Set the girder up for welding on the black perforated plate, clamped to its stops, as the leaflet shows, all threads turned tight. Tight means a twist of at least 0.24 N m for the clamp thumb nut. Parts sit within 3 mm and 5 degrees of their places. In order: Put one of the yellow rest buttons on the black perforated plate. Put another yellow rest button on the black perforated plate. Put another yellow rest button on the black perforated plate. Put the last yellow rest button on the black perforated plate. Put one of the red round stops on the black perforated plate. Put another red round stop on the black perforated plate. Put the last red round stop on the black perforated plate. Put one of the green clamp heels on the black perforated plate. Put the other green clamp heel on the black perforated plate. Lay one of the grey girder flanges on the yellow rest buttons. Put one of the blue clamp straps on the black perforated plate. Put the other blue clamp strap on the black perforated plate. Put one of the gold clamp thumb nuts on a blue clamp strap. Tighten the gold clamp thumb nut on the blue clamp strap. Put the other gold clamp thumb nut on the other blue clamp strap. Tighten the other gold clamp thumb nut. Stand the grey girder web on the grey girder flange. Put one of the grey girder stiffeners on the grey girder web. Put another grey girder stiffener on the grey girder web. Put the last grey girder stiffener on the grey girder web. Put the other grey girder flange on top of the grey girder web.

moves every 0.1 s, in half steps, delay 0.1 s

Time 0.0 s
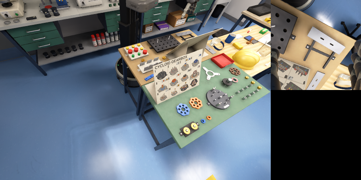C557 R636632571500600500564500577152t500408676i530590678m500590678r470590678e567492567

hold
Ri500503499r500503499
Ri500513494r500513494
Ri500520490r500520490
Ri500527483r500527483
Ri500521485r500521485
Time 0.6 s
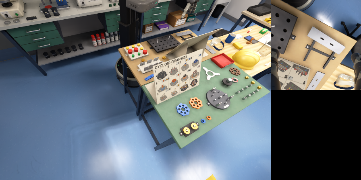C557 R636632571500600500564500577152t500407676i530611668m500590678r470611668e567492567

Ri500513490r500513490
Ri500507494r500507494
hold
Rt500501500m500499500
R491500487t500509500m500491500
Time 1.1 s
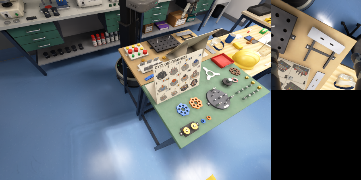C557 R636632571500600500564500577152t500407676i530624657m500590678r470624657e567492567

R476500470t500512500m500488500
R457500447t500511499m500489499
R441498426t500509499m500490499
R432498414t500507500m500489500
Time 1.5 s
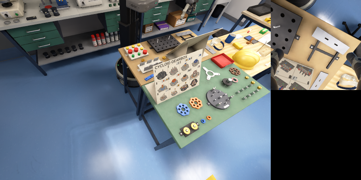C557 R630632563500600500563500577133t500420676i530625657m500576678r470625657e561489564

R429500408t500507500m500488500
R427500406t500507500m500488500
R427500406t500507500m500488500
R427500408t500508499m500488500
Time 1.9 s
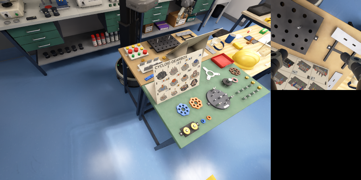C557 R614632543501600500563499577110t500428676i530625657m500562678r470625657e551486558

R427502408t500508499m500488500
R427506408t500509500m500488500
R429510408t500509500m500488500
R429518408t500510500m500488500
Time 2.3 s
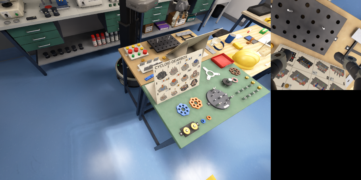C557 R598632523501600501563499577086t500437676i530625657m500547678r470625657e545485552

R429528410t500510500m500488500
R435544419t500510500m500489500
R446560431t500511500m500495500
R464564454t500512500m500496500
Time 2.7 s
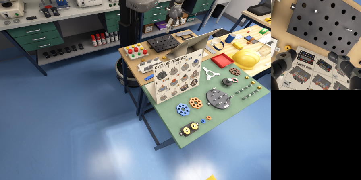C557 R583640504500600501563499577061t500449676i530625657m500533678r470625657e546489540

R483554477t500512500
R495534493t500512500
R500514500t500503499i500499501m500495499r500499501
R500502502t500510498i500495505m500482495r500495505
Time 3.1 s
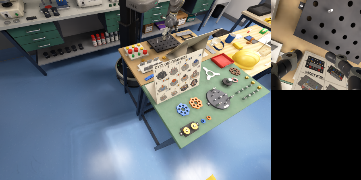C557 R579650499500600501564500577046t500462676i530625657m500531678r470625657e550493533

Rt500502500i500500501m500499500r500500501
Rt500509499i500497502m500493498r500497502
Rt500501501i500502498m500510503r500502498 B495500500
Ri500504497m500508502r500504497 B482500500
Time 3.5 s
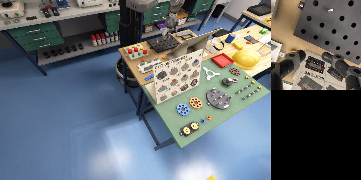C557 R579651499500600500564500577031t500468675i530620661m500522676r470620661e549493533

Rt500499501i500503497r500503497 B466500500
Ri500503497r500503497 B457500500
Rm500501500 B458500500
B468500500
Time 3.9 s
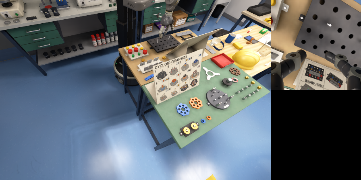C557 R567650509500600500564500577040t500467676i530623658m500530678r470623658e537493544

B484500500
hold
hold
hold
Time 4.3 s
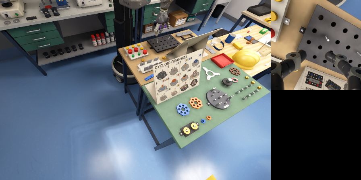C557 R563650513500600500564500577040t500467676i530624657m500530678r470624657e533493547

hold
hold
hold
hold
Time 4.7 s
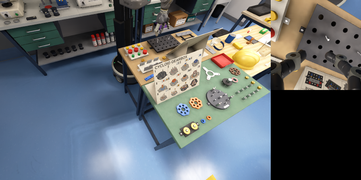C557 R563650513500600500564500577040t500467676i530624657m500530678r470624657e533493546

hold
R479500498500516500500
R455500497500536500500
R425500494500558500500
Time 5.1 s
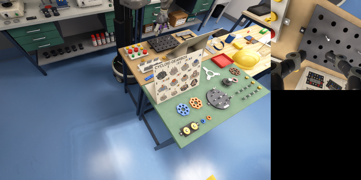C557 R560651512500600500570500571040t500467676i530624657m500530678r470624657e532492547

R405500492500576500500
R395502492500584500500
R393504493500586500500
R395520492500584500500
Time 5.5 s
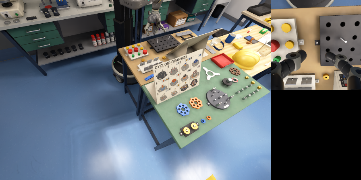C557 R539651511500600500598500521040t500467676i530624657m500530678r470624657e524490546

R399540493500578502500
R419564493500562502500
R444580495500544500500
R471572498500524500500
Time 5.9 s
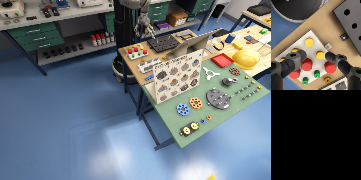C557 R519662509500600500595500468040t500467676i530624657m500530678r470624657e517498530

R490550500498508500500
R500524502
hold
R500500500
